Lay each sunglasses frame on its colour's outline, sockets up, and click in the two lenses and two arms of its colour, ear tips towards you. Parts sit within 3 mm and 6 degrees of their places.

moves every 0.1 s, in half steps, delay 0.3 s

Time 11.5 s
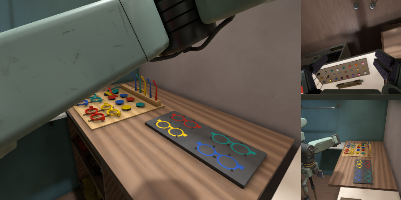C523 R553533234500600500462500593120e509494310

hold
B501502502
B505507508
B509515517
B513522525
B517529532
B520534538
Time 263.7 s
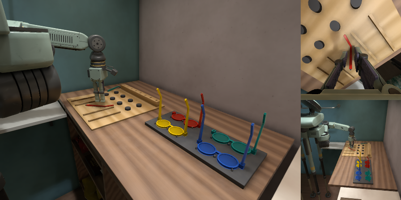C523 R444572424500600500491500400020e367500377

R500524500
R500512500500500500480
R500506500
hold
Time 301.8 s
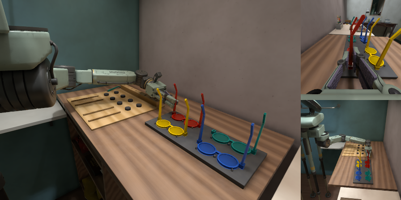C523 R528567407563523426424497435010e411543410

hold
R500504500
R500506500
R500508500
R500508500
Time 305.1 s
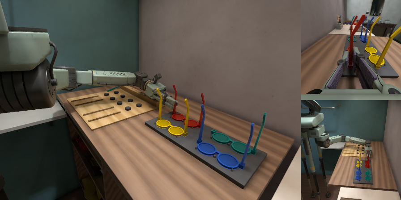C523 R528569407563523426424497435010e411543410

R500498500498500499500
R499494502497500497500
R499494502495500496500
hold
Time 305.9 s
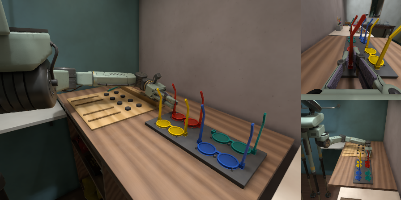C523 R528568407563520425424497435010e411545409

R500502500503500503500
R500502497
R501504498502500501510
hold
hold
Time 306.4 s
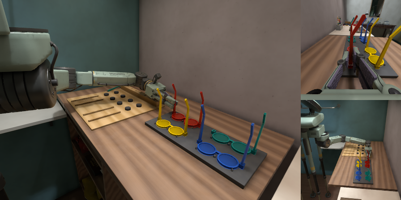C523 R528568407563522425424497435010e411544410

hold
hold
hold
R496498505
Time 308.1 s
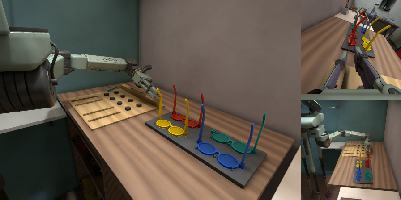C523 R507565430557545431439467428020e408523411

R460498544500484534500
R458498543500484534500
R457496545503482534500
R458498543504482532500
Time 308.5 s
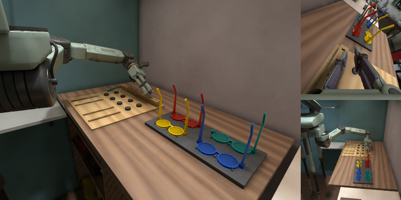C523 R498565439551559437457453422020e410514410

R457498545504480532500
R458498546504478532500e520466498
R458498546504478532500e521470497
R457496545505478531500e520474498
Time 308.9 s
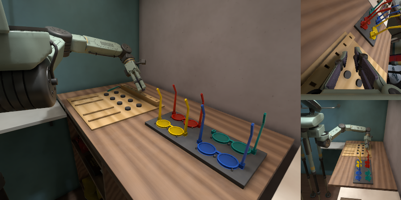C523 R489564449543571444480447417020e412507410

R457498545507476529500e517476499
R458496546507476529500
R458498546507476529500
R458498543508476528500
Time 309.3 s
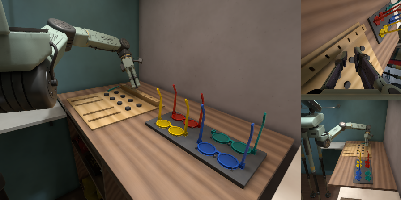C523 R480564459534582453507448415020e416501409

R457498545509474526500e510494501
R458496546509474526500e510502501
R457498545511474525500
R457498545512472523500
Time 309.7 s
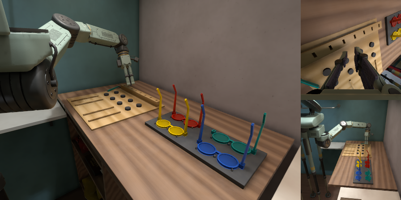C523 R472563467525589462529455416020e419499409

R457496545512472523500e510504503
R458496546512472523500
R458500546515472523500
R457504545516472521500
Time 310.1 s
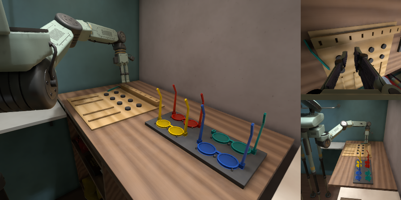C523 R462562478514596474556471422020e422499410

R457508545516472521500e506514505
R459514542514474517500
R470526529511480512500
R480530517508488509500
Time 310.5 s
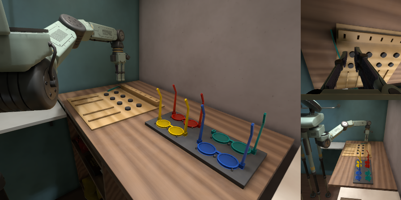C523 R454562487504599484573486433020e424500410

R489526507505494504500
R497516503
R500508500
hold
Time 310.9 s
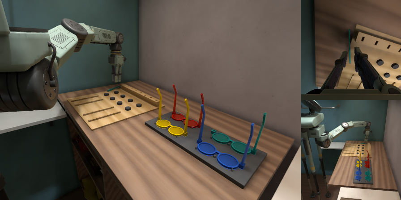C523 R447568493495600492583500444020e424504411

hold
R500498500
hold
hold
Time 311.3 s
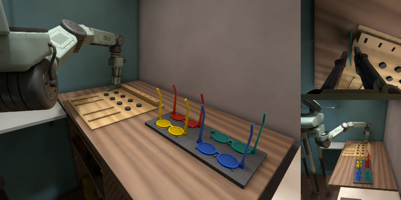C523 R447569494496600493583500444020e424504411

R501502498
R500508497
R497518497
R498528496499502502500
R498534496
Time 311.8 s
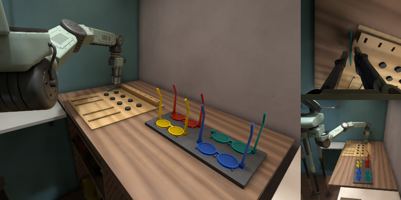C523 R447569493496600493583500444020e423504411

R498532499
R498524499
R498514499500500500480
R498506499
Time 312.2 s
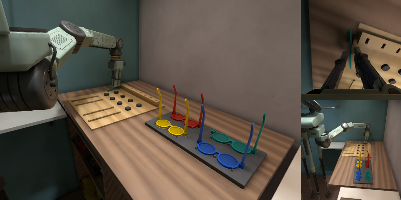C523 R446575493495600493583500444020e422506412

hold
hold
hold
R502496501
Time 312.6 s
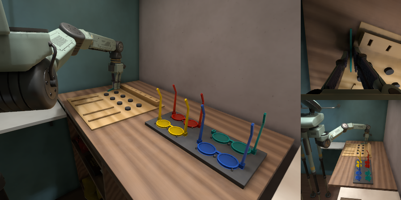C523 R446578492495600492583500444008e422507412

R502488501
R503470503
R503452503501500498500
R504436498506502492500
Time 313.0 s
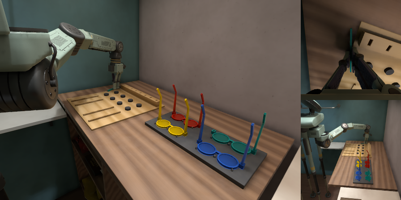C523 R446577493495600493583500444004e422506412

R502430494512504486500e445456475
R499442489518504479500
R502464486520506473500
R507480485522506471500e403480454
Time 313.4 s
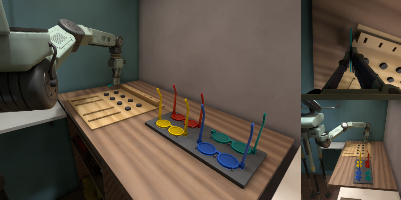C523 R447567493498600496582499443004e417499409

R510486488525506471500e404500455
R513488490526508472500e414508459
R515488492526508472500e426510461
R518488494526506472500e434510460
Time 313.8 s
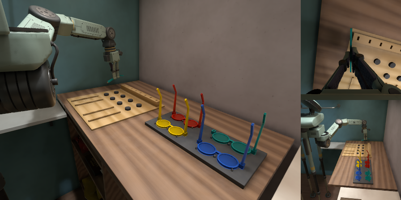C523 R448559490517598511579494439004e397494400

R520490496523506473500
R520488496525506474500
R520488496526506475500
R520488496528506474500
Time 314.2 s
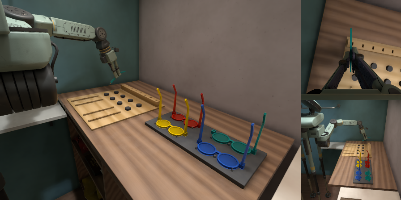C523 R451557488534590526575491434004e386495394

R521488497528506474500
R521486497528506474500
R521486497528506474500
R521488497526504475500
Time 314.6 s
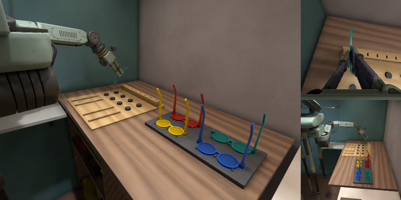C523 R456554487553574542570491429004e373503385

R523488498528504476500
R524488497529504475500
R522490495529502475500
R521496497529502475500
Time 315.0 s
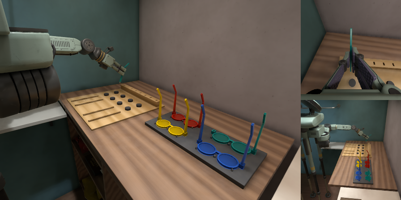C523 R460551487566553553566493425004e366515381

R521500497528502476500
R515512497523500483500
R510522498515500489500
R506522500
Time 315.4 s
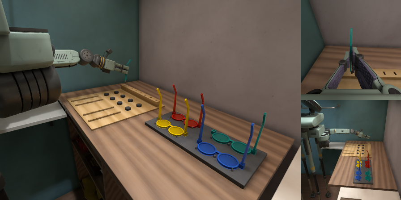C523 R464549486574531559563497423004e363528378

R502516501501500498500
hold
hold
hold
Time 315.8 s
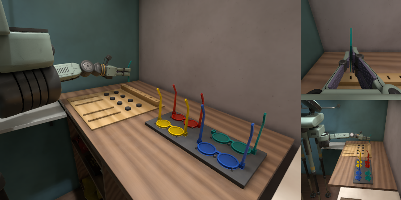C523 R467553486577517562563500422004e364545376

R495506496499500502500
R492512494496498502500
R494514495
R497512497
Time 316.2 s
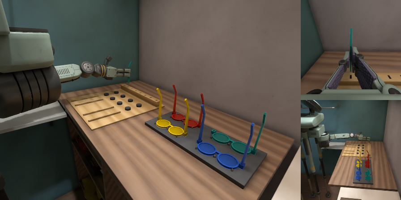C523 R467553486576517562563500422004e364545376

R500514500
R500514500
R500514500
R499514502
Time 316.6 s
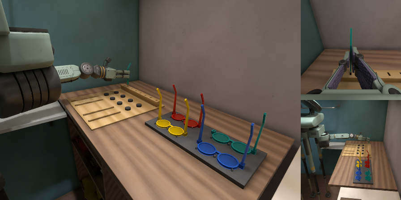C523 R466556485576518563564499423004e363544375

R500514500
R500512500
hold
R500502500
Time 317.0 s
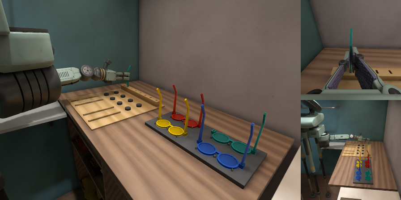C523 R466559485576518563564499423004e364547375

hold
hold
R500508500
R500514500
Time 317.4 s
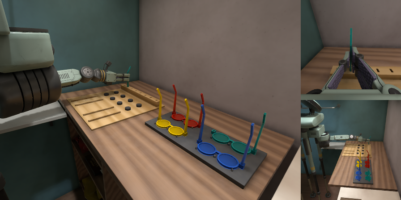C523 R466561485576518563564499423004e364548375

R500516500
R500512500500500500514
hold
R500502500
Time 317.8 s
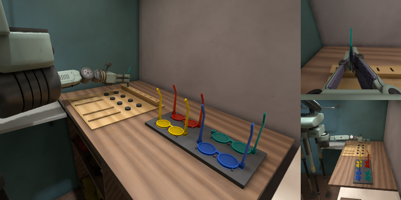C523 R466562485576518563564499423004e364550374

hold
hold
hold
hold
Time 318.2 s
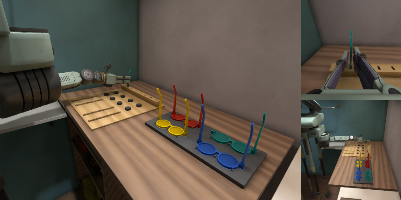C523 R466564485576518563564499423020e364551374

hold
R500500500497500503500
R500500500495500506500
R502498501490500515500
R502500501483500523500
R502496501480500527500
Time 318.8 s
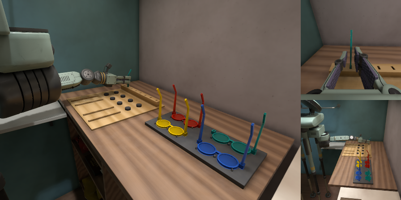C523 R466564485576520562564499423020e364547375

R502498501477500527500
R503496503475500529500
R502496501474500530500
R500496503474500530500
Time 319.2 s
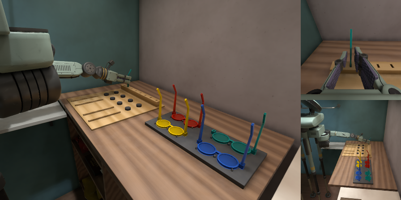C523 R466563485571539559564500423020e366521382

R502498501475500529500
R502498501477500530500
R502498501476500532500
R502496501474500530500
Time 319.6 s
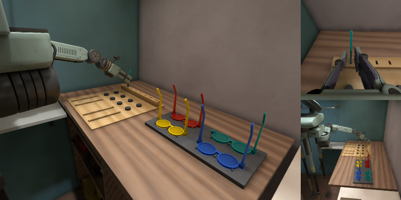C523 R466563485560563549564500423020e375504388

R502496501475500529500
R500496500475500529500e557490535
R500496500476500532500e561500539
R502498501476500532500
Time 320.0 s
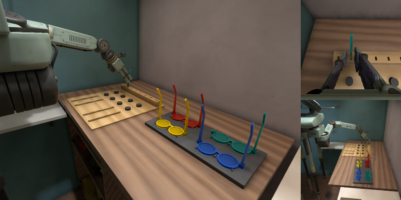C523 R467562486546581538564500423020e384497392

R502496501477500530500
R500496500475500529500
R500496500475502529500
R503496500477500527500
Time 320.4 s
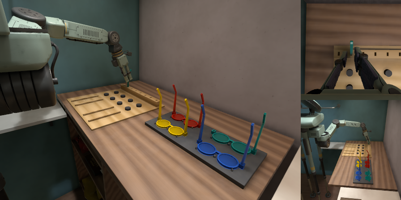C523 R467561486526594522563500423020e397495400

R503496500481500526500
R500498500487500518500
R500498500492500509500
R500498500496500505500
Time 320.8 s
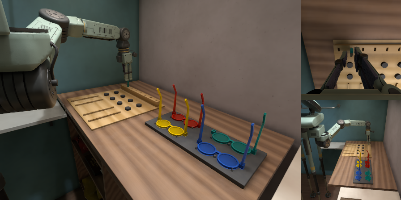C523 R467560486504600502563500422020e419496408

R500500500
hold
hold
R500500500502494501480
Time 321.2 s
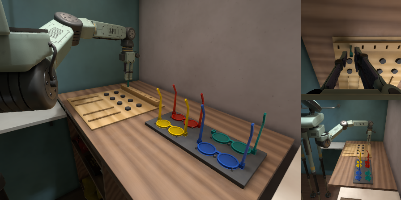C523 R467560486497600497563500422020e423498409

R500500500504488501500
hold
R500500500
hold
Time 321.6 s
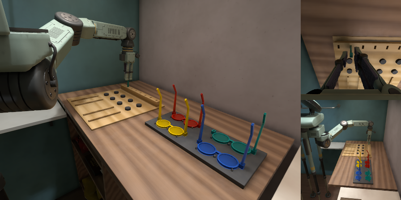C523 R467560486496600499566501425014e423497409

hold
hold
R502496501
R502486501
